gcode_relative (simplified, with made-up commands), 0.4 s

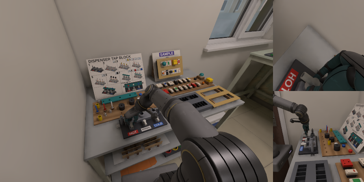R 351 104 62, 0 0 -100, 5 100 0, 5, tips 13 27 105, 13 53 106, 6 37 58. Camera 24 142 539, 77 -15 -62, -20 -98 0

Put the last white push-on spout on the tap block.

G91 G1 X0.6 Y-0.1 Z-9.0 A0.0 B0.0 C0.0 S0.0
